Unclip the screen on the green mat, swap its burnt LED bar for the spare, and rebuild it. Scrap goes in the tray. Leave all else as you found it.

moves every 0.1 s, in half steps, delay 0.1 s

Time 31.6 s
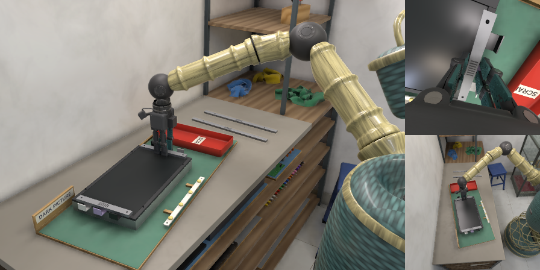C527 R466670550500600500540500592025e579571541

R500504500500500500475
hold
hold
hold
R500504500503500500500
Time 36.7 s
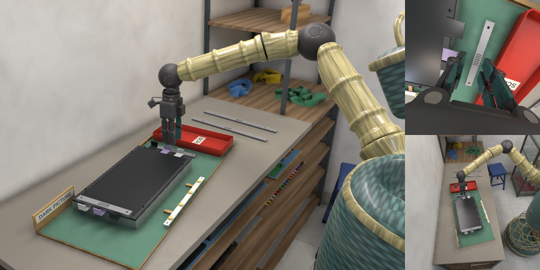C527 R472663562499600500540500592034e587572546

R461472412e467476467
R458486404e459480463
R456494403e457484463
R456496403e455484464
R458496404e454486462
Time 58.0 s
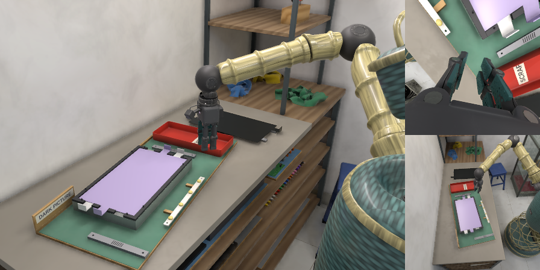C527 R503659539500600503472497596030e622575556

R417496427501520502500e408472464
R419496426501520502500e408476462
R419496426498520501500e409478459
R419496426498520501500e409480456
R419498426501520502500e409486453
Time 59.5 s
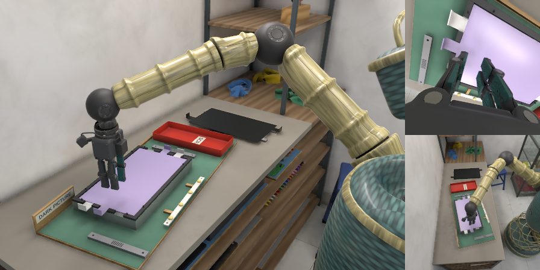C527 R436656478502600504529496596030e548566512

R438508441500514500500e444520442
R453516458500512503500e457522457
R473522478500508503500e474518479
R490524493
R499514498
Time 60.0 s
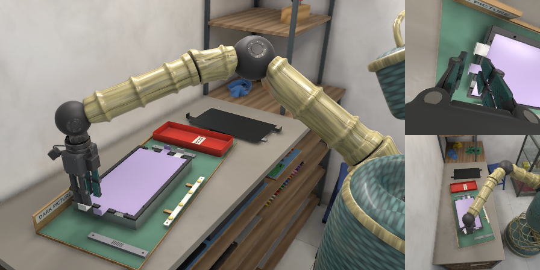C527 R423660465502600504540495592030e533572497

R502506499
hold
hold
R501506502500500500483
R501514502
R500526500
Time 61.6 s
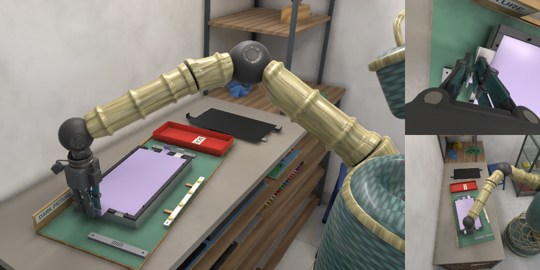C527 R423671466502600504540496592013e531575498

hold
hold
hold
hold
R502496499503500498500
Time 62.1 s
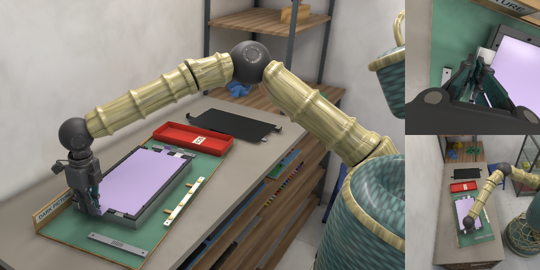C527 R423671466501600504540496592002e531575498

R500492497506500498500
R499488498508500497500e494498485
R500486500509500496500
R500488500509500496500
R500488500509500496500
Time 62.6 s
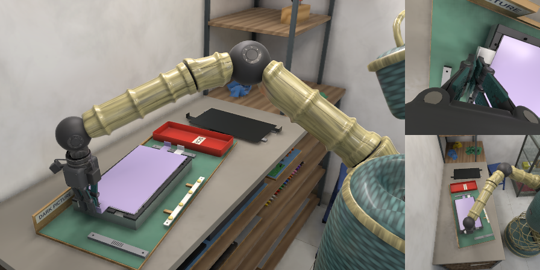C527 R423669466503600508540492591002e530575496

R500492500508500497500
hold
hold
R502498499503500498500
hold
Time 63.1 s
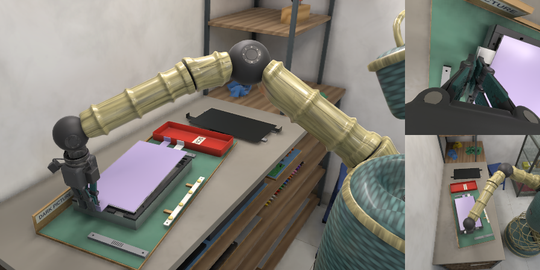C527 R423668466504599511540489591002e530574494

R500494500506500498500
R500490500508500497500
R502486499509500496500
R504484502511498494500
R511486512509496496500
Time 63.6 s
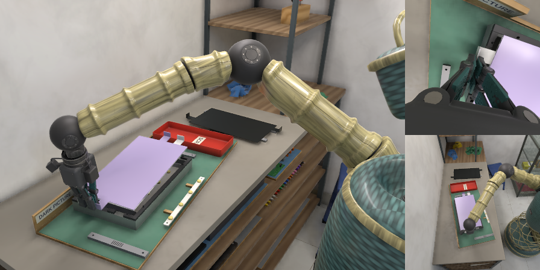C527 R423666466506599515539484590002e529573491

R522492519506494498500
R536496531503492498500e528486534
R546496541503490498500e538484547
R556498551502486499500e550474550
R567498559503482498500
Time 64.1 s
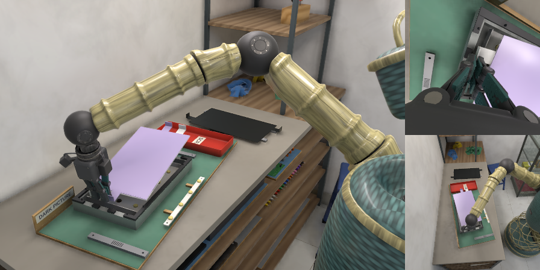C527 R432665474505598518531481593002e535569497

R577496565502480496500
R580498570502480496500e574474565
R583498573503480498500e579480571
R581500571502480499500e582482566
R580498570503480498500e585484559
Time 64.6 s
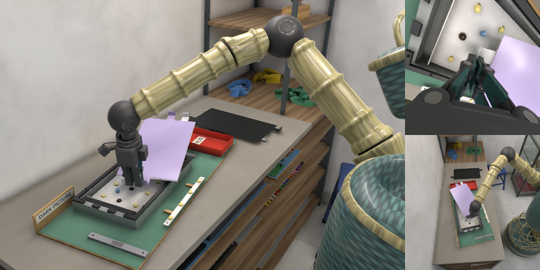C527 R453665493502598519512481598002e555561515

R581498571503480498500e585488556
R581498571503480498500
R581498571503480498500
R581498571503480498500e594502554
R581496571503480498500
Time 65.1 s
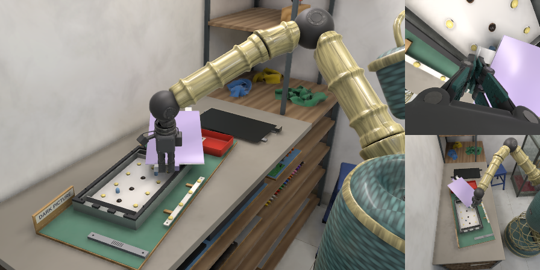C527 R475665512498598519491481598002e579559532

R581498571503480498500
R580498570503480498500e603514547
R582498569504480499500e605524549
R581500571503480500500e607524542
R581498571502480499500
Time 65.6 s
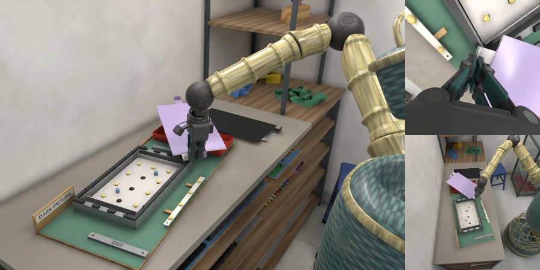C527 R498665533494598518471481594002e608564547

R581498571503480498500
R580498570504480499500e609538528
R581498571504480499500e612548528
R581498571503480500500e610548520
R580498570503480500500
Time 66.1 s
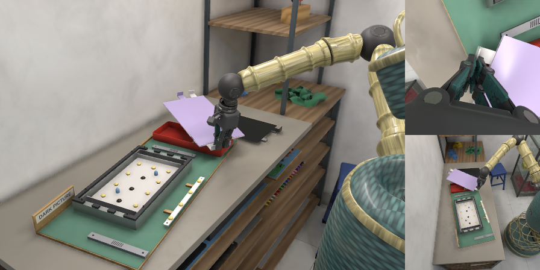C527 R520665553491598516452482586002e638575556

R580496570504480499500
R580496570504480499500e602564508
R581498571504480499500
R581500571503480500500
R580498570503480500500
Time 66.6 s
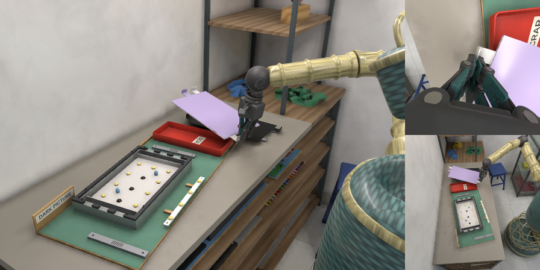C527 R543665572488598514435482573002e667592559

R579496568504480499500e582592499
R576496568504482499500e576612501
R572500566503484500500e563610497
R563502557503484500500e548590494
R553502547503488500500
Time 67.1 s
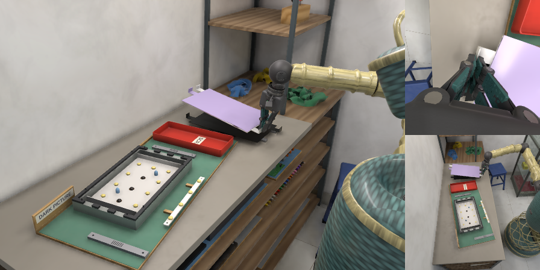C527 R564665591486598511422482560002e688618558

R541512534503492498500
R527522522502494496500
R514534512499494496500
R506540505499498496500
R501536502
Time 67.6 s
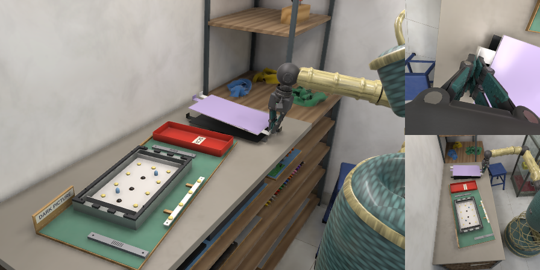C527 R573672599489599508417486553002e693628557

R499526498500500500500
R500514497499500498500
R499508498499500498500
R499506498499500498500
R500504500499500498500
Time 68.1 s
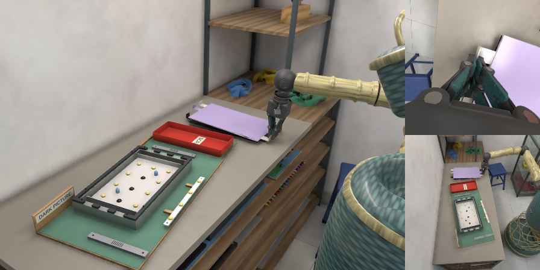C527 R573678599492600506416490554002e692627558

hold
R501500502500500500500
R501502502499500498500
R500500500499500498500
R499502498499500498500
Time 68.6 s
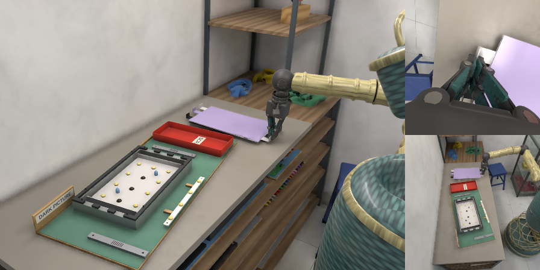C527 R573678599495600504416494554002e690625558

R499502498499500498500
hold
hold
R500500497
R500498497499500498510
R499498498499500498509
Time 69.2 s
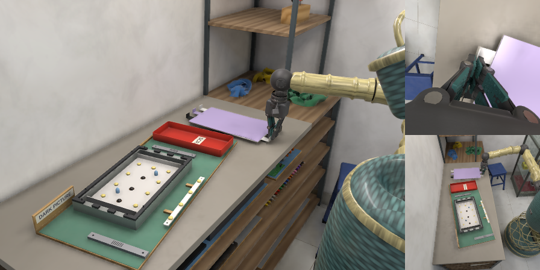C527 R573678599497600503416496554002e689624559

hold
hold
R499496498
R499486498
R499472498
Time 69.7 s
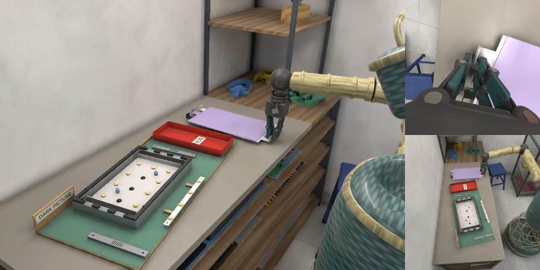C527 R573678599497600502416497554015e688623559

R495450496500502500500
R488434491500504500500
R468440477500510500500
R447458463500518500513
R425474451500526500500e447440510
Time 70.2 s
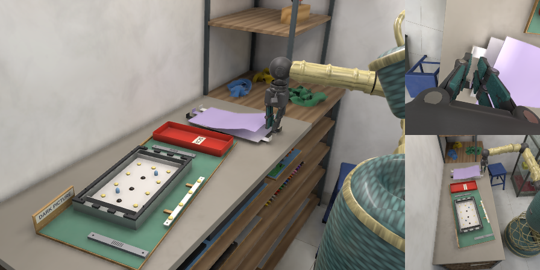C527 R570666597497600502418496557015e686617559

R414488442497530500500e433436511
R407494437497532500500e424434509
R406496438500532500500e422436506
R407496440498532501500e418440504
R410498440498532501500e416444501
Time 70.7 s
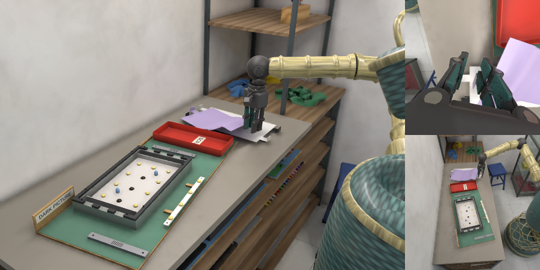C527 R547662582499600502438497578028e666598561

R410496440498532501500e412446496
R407494437498532501500e410450493
R406494438500532503500e407452490
R408496442498532501500e408456487
R408494442498532501500e405460484
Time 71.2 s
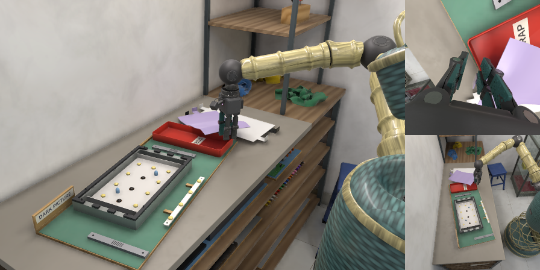C527 R522661565499600502465498594028e641583560

R409496439498530501500e404464480
R409494439500530503500e406466476
R408494442500532503500e404470472
R407494440498532501500e404474470
R409496439498532501500e403478465
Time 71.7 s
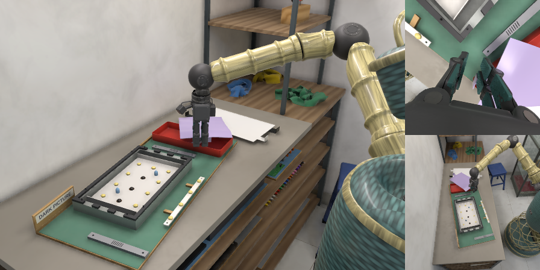C527 R497660549500600501495499600028e613572554

R407496440498532501500e405480461
R410496440498530501500e407484460
R411496442500530500500e410488458
R415496444501530502500e415492457
R428506451500524503500
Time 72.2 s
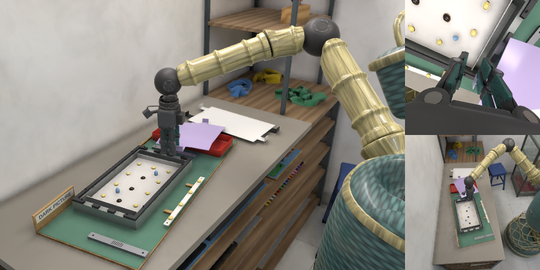C527 R472659532501600500526500597028e586567542

R449516466500516503500
R471522482498510501500
R490524493500504500500
R499516498
R500504500
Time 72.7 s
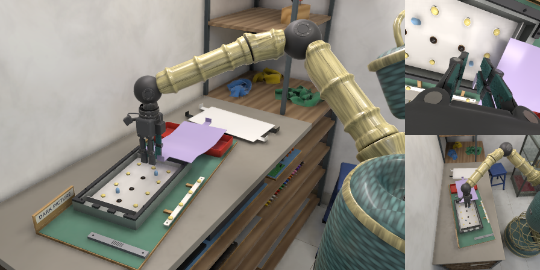C527 R459664524501600500540500592028e573568536

hold
hold
R500510500500500500494
R500520500
R500534500e494516509
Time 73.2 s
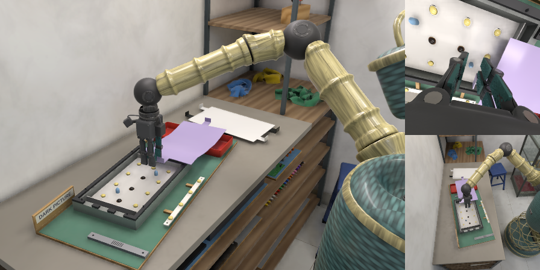C527 R459665524500600500540500592028e572568536

R500542500e493520510
R500540500
R502532499
R502520499
R501512502
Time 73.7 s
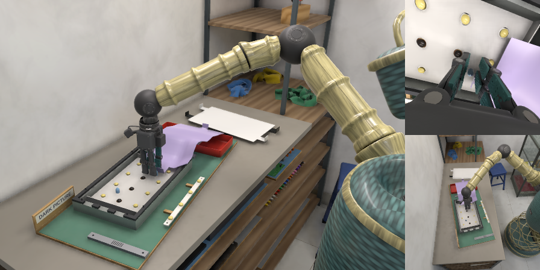C527 R459675524501600500539499592022e570572537

R500508500
hold
R500506500498500501478
hold
hold
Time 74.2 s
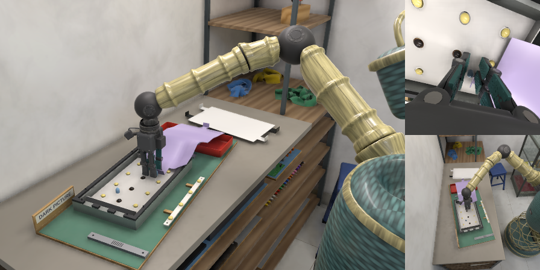C527 R459676524501600501539499592020e569572537

hold
hold
hold
hold
hold
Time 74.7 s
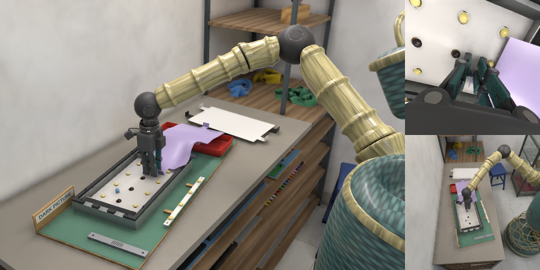C527 R459676524501600502539498592015e569572537

hold
hold
hold
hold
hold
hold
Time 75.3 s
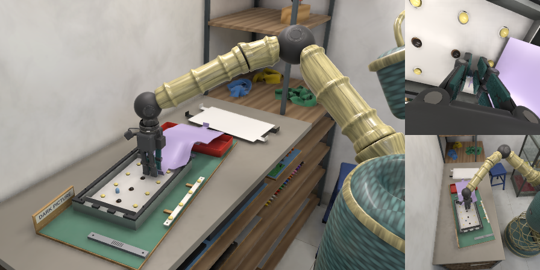C527 R459676524501600502539498592015e569572537

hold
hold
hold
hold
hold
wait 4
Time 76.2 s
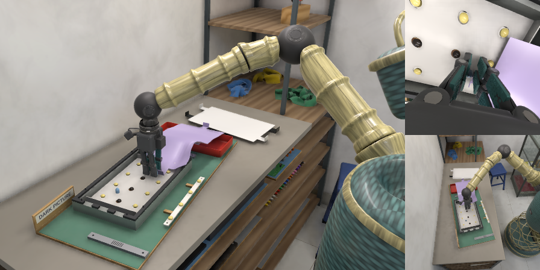C527 R459676524501600502539498592015e569572537

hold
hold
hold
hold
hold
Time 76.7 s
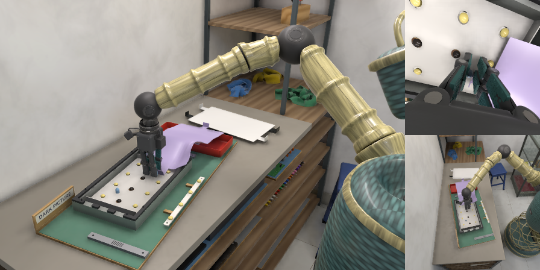C527 R459676524501600502539498592015e569572537

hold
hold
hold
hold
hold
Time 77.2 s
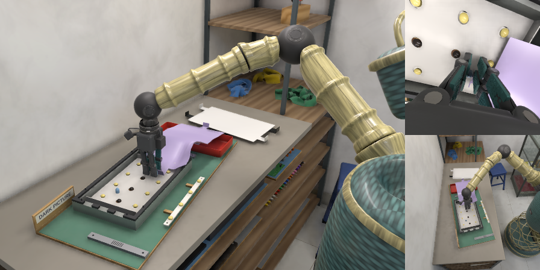C527 R459676524501600502539498592015e569572537

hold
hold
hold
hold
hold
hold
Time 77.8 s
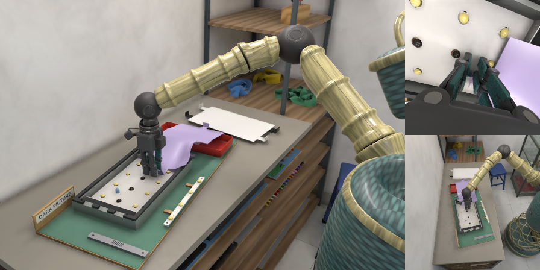C527 R459676524501600502539498592015e569572537

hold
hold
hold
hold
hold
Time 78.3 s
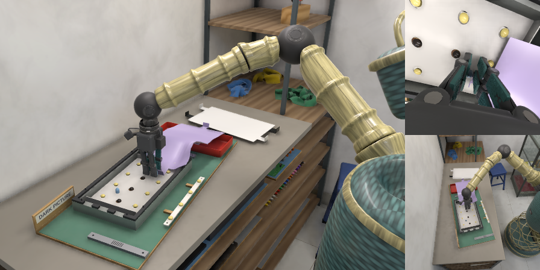C527 R459676524501600502539498592015e569572537

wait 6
R500506500494502499500
R500504500492502493500
R498504501490502487500
R498504501489500486500
R498504501488500484500
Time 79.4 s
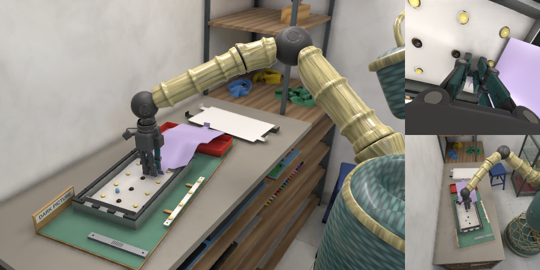C527 R459675524507600499540498592015e566574536

R498502501488500484500
R498500501489500488500
R500498500
R502496499498500504500e513502510
R503492498503500510500
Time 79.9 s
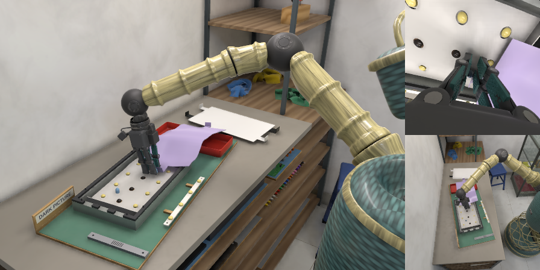C527 R458674524518598493540499592014e561577535

R503492498500500510500
R502494499499500506500
hold
hold
R500490500
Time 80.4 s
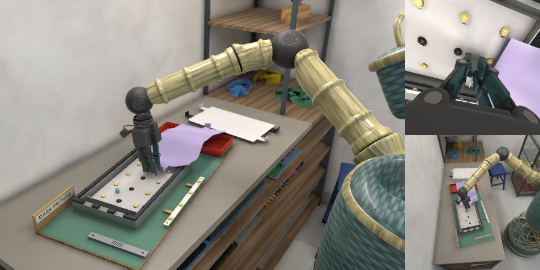C527 R459673524513599495540500592014e565575536

R501480502
R511466504
R525460506501500502500
R548468511502500506500e559474518
R571484514502500506500e579478528
